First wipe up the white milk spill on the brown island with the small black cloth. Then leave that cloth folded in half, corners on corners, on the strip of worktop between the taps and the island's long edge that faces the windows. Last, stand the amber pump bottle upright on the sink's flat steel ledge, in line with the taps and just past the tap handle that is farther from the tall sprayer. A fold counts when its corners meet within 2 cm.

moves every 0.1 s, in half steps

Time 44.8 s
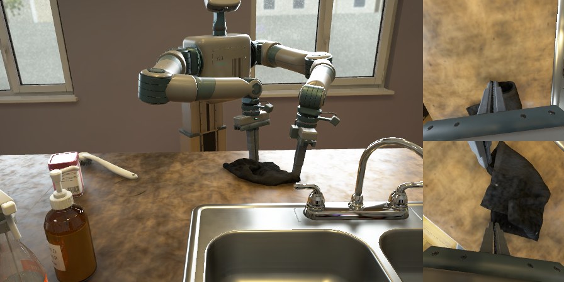C521 R538630535507599490415500447004e457551508 L569630505488599501497500400003e604553586

hold
hold
hold
hold
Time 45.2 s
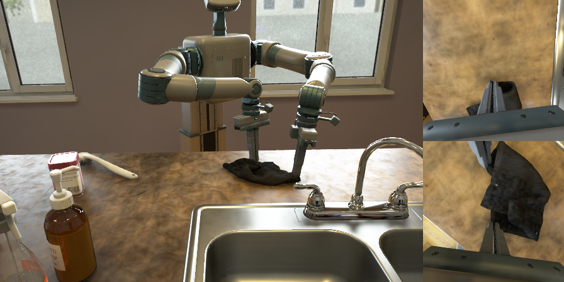C521 R538630535507599490415500447004e457551508 L569630505488599501497500400003e604553586

hold
hold
hold
hold
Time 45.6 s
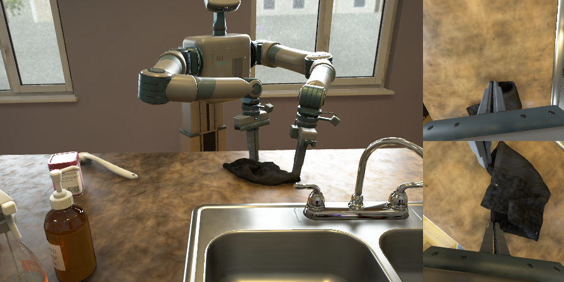C521 R538630535507599490415500447004e457551508 L569630505488599501497500400003e604553586

hold
hold
hold
hold
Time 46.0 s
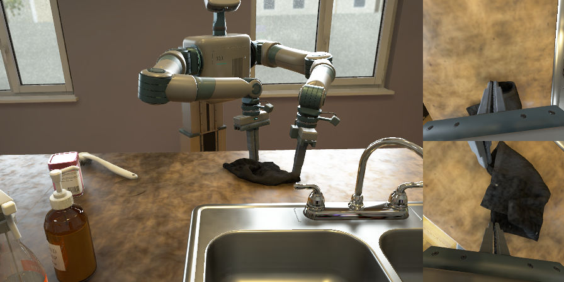C521 R538630535507599490415500447004e457551508 L569630505488599501497500400003e604553586

hold
hold
hold
hold
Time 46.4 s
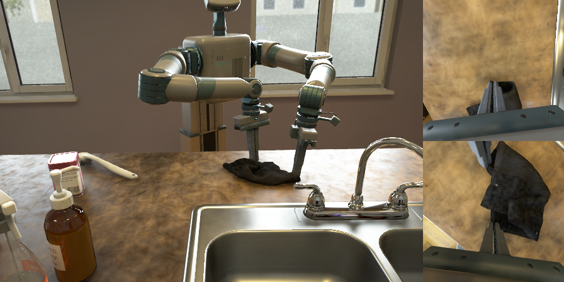C521 R538630535507599490415500447004e457551508 L569630505488599501497500400003e604553586

hold
hold
hold
hold
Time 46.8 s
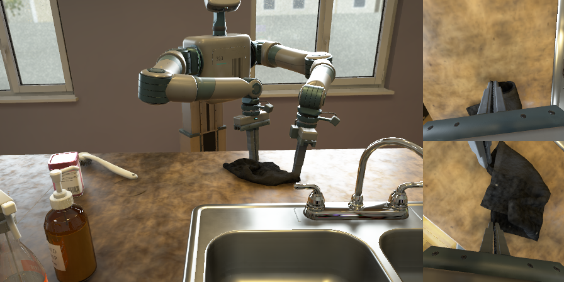C521 R538630535507599490415500447004e457551508 L569630505488599501497500400003e604553586

R499494504 L500492504
R499488504498498499500 L500484504501500503500
R501474503494496498500 L506472507
R503460503493490497500 L510458513500500506500
